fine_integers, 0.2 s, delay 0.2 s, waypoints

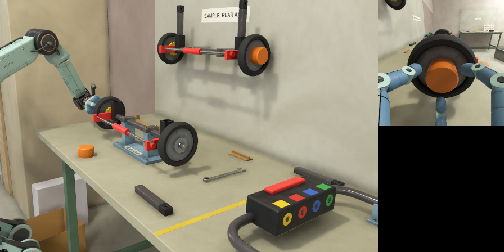R 476 -58 102, 3 -100 0, -86 -2 -51, 68, tips 0 -42 146, 37 21 146, -36 21 146. Base. Camera -91 -1442 422, 57 78 -25, 81 -59 2
47589,-5760,10216,9384,-15856,16038,6793,0,-4165,14643,3663,2131,14600,-3627,2090,14609,0,0,0

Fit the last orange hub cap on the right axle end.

47636,-4454,10215,9368,-15853,16034,6794,0,-4163,14648,3659,2126,14607,-3604,2064,14605,1,-24,-10
